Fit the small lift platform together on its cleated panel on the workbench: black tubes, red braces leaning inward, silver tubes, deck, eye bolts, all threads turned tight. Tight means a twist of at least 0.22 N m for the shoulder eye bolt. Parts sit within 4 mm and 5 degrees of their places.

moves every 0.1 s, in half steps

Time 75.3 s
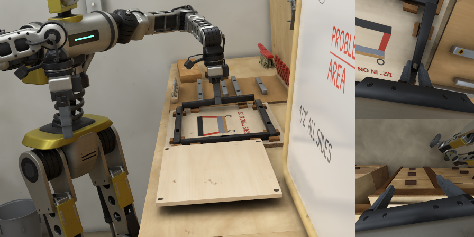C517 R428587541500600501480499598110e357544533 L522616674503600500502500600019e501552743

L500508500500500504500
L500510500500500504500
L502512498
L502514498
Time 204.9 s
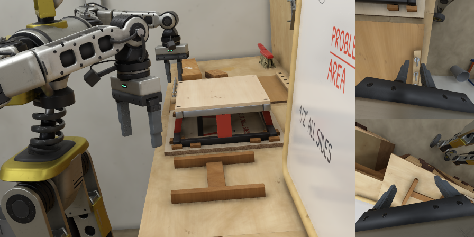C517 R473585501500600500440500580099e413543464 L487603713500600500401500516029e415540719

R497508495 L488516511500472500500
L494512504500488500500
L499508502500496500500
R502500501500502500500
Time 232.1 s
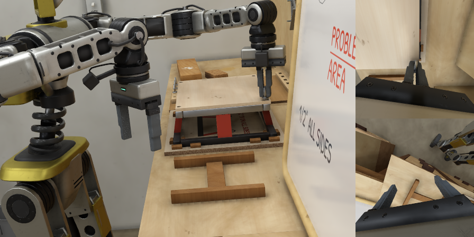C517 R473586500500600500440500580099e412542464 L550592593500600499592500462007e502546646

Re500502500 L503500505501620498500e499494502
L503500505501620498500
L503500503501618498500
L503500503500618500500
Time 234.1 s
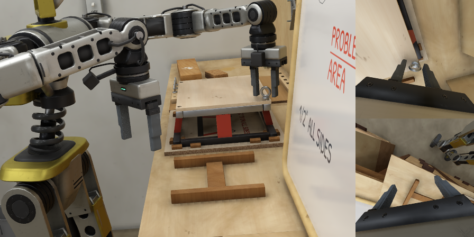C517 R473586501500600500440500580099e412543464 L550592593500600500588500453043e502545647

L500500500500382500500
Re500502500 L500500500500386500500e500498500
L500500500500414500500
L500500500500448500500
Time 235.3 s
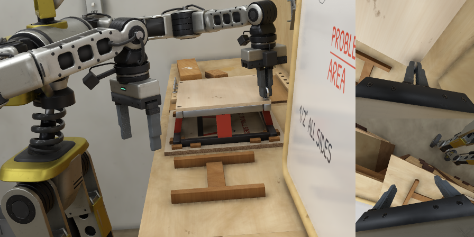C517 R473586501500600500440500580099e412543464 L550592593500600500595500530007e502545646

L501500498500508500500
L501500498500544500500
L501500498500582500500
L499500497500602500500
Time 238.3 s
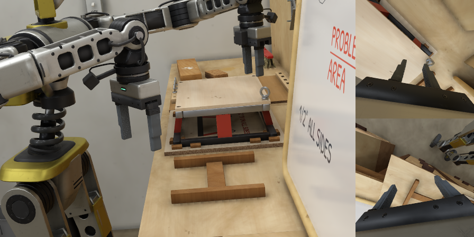C517 R473586501500600500440500580099e412543464 L543579608500600500553500415043e499540664

L448516609500406500500
L448518609501406503496
L448518609501406503500
L448516609499406502500
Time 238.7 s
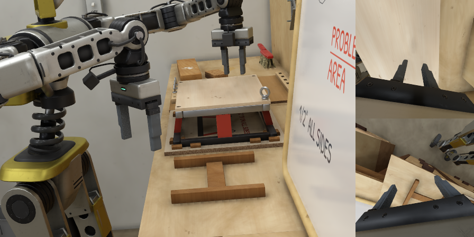C517 R473586501500600500440500580099e412543464 L532583631501600500595500470038e489544687

L448516609499406502500e423504592
L448518611499406502495
L448516609499406502500
L448516609501406503500
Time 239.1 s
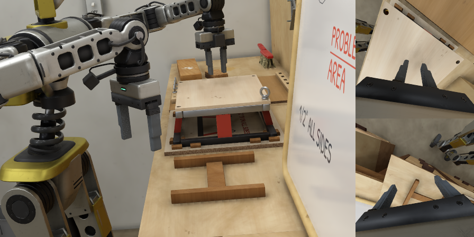C517 R473586501500600500440500580099e412543464 L521586655500600499592500539033e471545706

L449516607502406501500
L449516607502406501497
L450514610500406500500
L450516610499408502500
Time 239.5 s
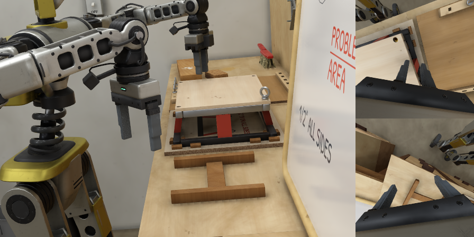C517 R473586501500600500440500580099e412543464 L510590679500600500544500590030e449545717

L449516607499408502500
L449516607500406500500e411498514
L449516607502406501500e415502507
L449516607502408501500
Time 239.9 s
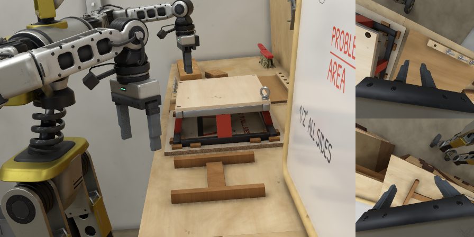C517 R473586501500600500440500580099e412543464 L498593703500600500476500597030e429544720

L451516608502408501500
L453518602500408500500
L461526584500408500500e461498495
L470532564502408501500e472504497
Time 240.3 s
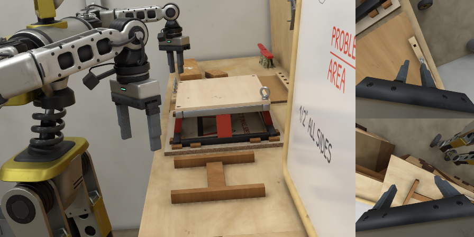C517 R473586501500600500440500580099e412543464 L488598724500600499419500558030e416543719

L483536539502418501500
L492538518500430500500
L496530507500450500500
L499518502500468500500
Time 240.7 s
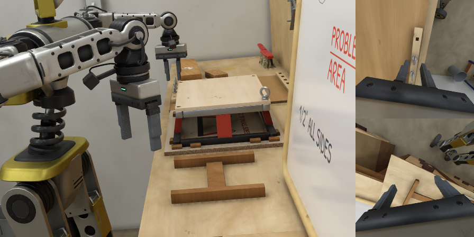C517 R473586501500600500440500580099e412543464 L486605730500600500400500510030e415543719

L500510500500484500500
hold
hold
hold
L500506500
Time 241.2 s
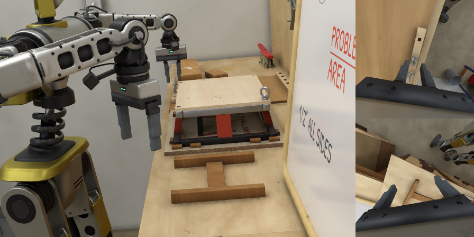C517 R473586501500600500440500580099e412543464 L486607730500600500400500503030e415543719

L500516500
L500524500
L500530500
L500530500
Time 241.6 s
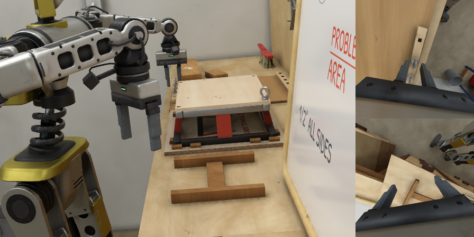C517 R473586501500600500440500580099e412543464 L486611730500600500400500503030e416543719

L500524500
L500514500
L500508500
hold
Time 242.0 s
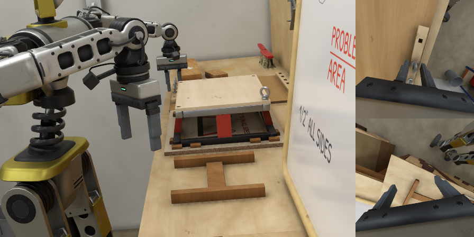C517 R473586501500600500440500580099e412543464 L486615730500600500400500503030e416543719

hold
L502500501503500499470
hold
L500500500500500500500
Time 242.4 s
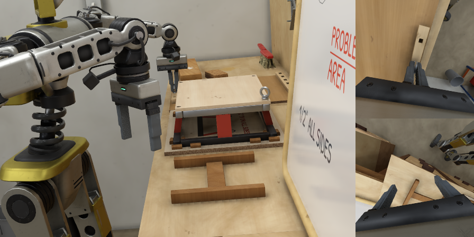C517 R473586501500600500440500580099e412543464 L486615730500600501400500503007e416543719

hold
hold
hold
L500494500500496500500e494508500
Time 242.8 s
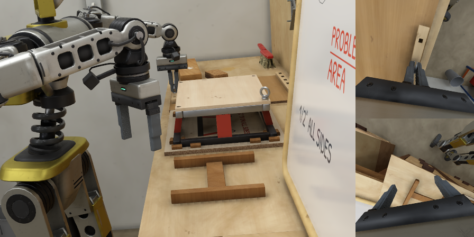C517 R473586501500600500440500580099e412543464 L486615730500600500400500503007e416543719

L500486500500494500500
L500476500500490500500
L503466499500488500500
L509458497500484500500
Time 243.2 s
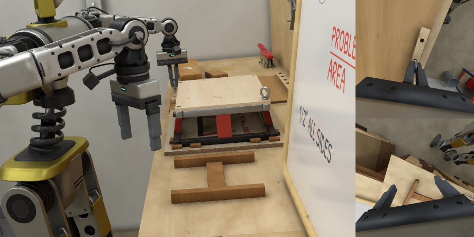C517 R473586501500600500440500580099e412542464 L486609730500600500400500495007e415544719

L522456492500480500500
L539460484500480500500
L554464472500480500500
L565468457500480500500
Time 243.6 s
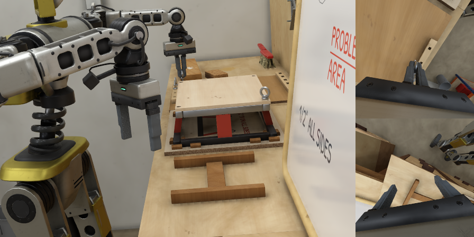C517 R473586501500600500440500580099e412542464 L496600725500600500402500479007e422543720

L574472443500480500500
L579474429500480500500
L580476419500480500500
L581476415500480500500
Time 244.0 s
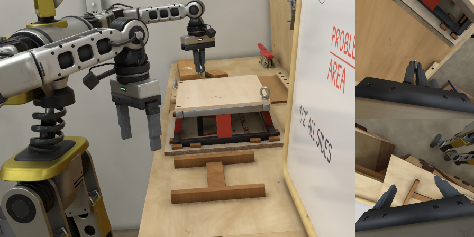C517 R473586501500600500440500580099e412542464 L513595709500600500406500465007e439544719

L581476415500480500500
L581476415500480500500
L579476415500480500500
L579476415501480498500
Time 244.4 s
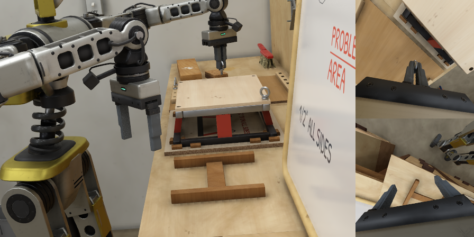C517 R473586501500600500440500580099e412542464 L530590691499600500413499451007e460545713

L579474415501480498500
Re499500502 L579478417500480500500e586490438
L575482422500480500500
L562488436501482498500
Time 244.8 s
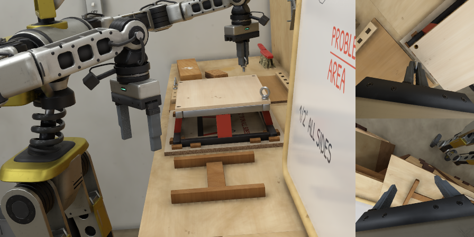C517 R473586501500600500440500580099e412542464 L547585673499600500421499438007e479544699

L544496451501486498500
L526504473499490497500
L513508487498494499500
L505506497
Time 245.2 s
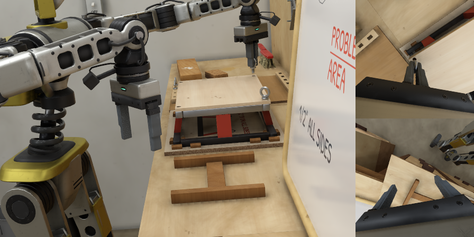C517 R473586501500600500440500580099e412542464 L552586668500600500426500433007e485544693

hold
hold
hold
L500502500500498500500
hold
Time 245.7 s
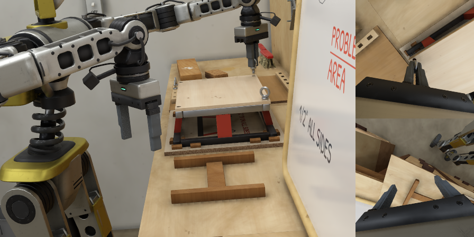C517 R473586501500600500440500580099e412542464 L552586668500600500426500433007e485544692

L497506501501496498500
L497508501501496498500
L497512501
L499514502500498500500
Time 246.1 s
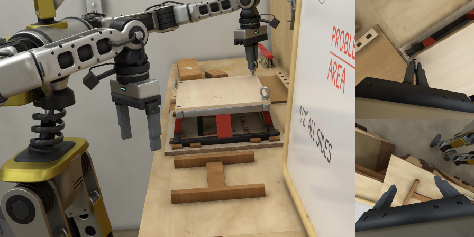C517 R473586501500600500440500580099e412542464 L551588668501600500428500431007e485545693

L499516502
L500514500
L500510500
L500506500
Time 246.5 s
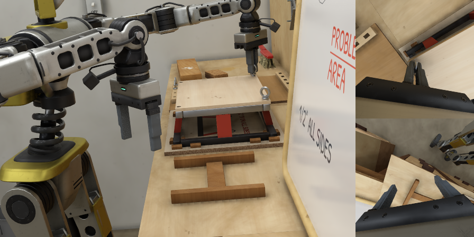C517 R473586501500600500440500580099e412542464 L551591668500600500428500431007e484546693

hold
hold
L500502500500550500500
L500502500500600500500
L502502501500618500500e502496501
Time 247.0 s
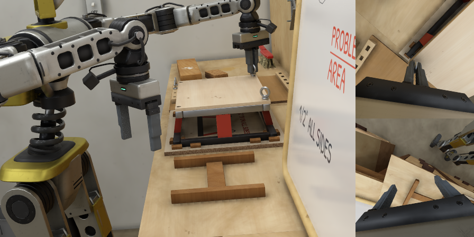C517 R473586501500600500440500580099e412542464 L551591668501600500408501461007e484546694

L502502501499618502500
L502502501500620500500
L500502500500620500500
Re500502500 L500502500500620500500e500496500
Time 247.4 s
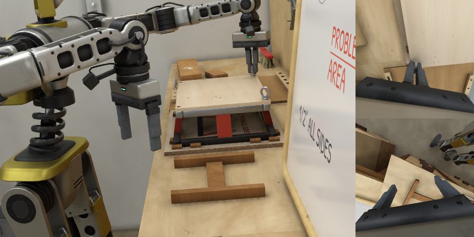C517 R473586501500600500440500580099e412542464 L552591668500600500412500547007e485546693

L500502500500620500500
L500502500500620500500
L501502498501620503500
Re500502500 L501502498501620503500e503496497
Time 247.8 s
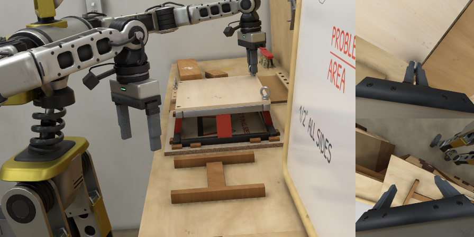C517 R473586501500600500440500580099e412542464 L552591668500600500481500598007e485546693

L501502498500620500500
L500502500500620500500
L500502500500620500500
Re500502500 L500502500502620501500e500496500
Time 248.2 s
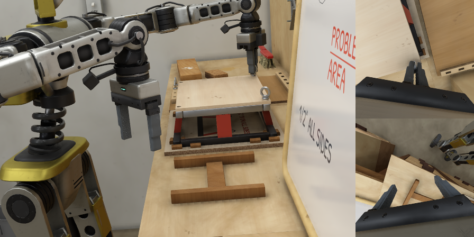C517 R473586501500600500440500580099e412542464 L552591668500600500565500576007e485545693

L498502499502620501500
L498502499502620501500
L500502500501620503500
L500502500501620503500
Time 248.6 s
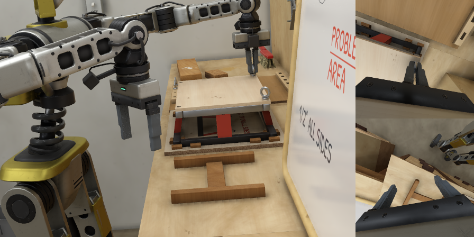C517 R473586501500600500440500580099e412543464 L552591668500600500600500497007e485545693

Re500502500 L500502500502620501500e500494500
L498502499500622500500
L500502500500622500500
L500502500502620501500
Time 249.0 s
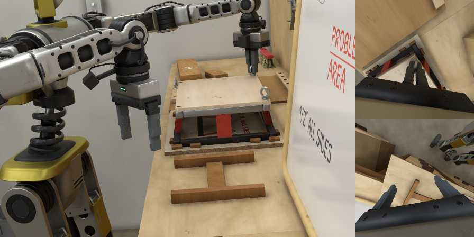C517 R473586501500600500440500580099e412543464 L551591668500600500560500420007e484545693

L500502500500614500500
L500502500500586500500
L500502500500552500536e498494499
L500502500500524500500
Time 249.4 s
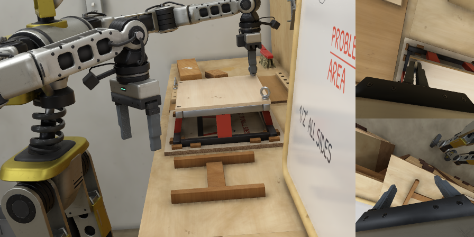C517 R473586501500600500440500580099e412543464 L551591668500600500500500400008e484545694

L500502500500508500500
hold
L500500500500492500500
L500500500500450500500
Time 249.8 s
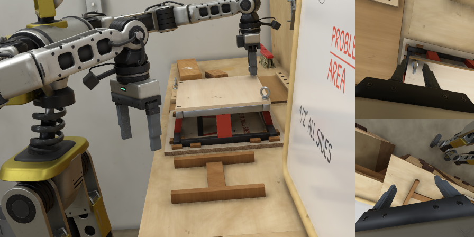C517 R473586501500600500440500580099e412543464 L551592668500600500498500400043e484544694

L500500500500404500500
L500500500500384500500
Re500502500 L501498498500382500500e501496498
L501498498500380500500
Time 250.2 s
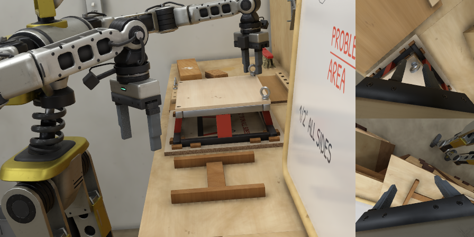C517 R473586501500600500440500580099e412543464 L551592668500600500569500428043e484545693

L500498500500380500500
L500502500500380500500
Re500502500 L502500501500380500500e500498500
L502500501500380500500
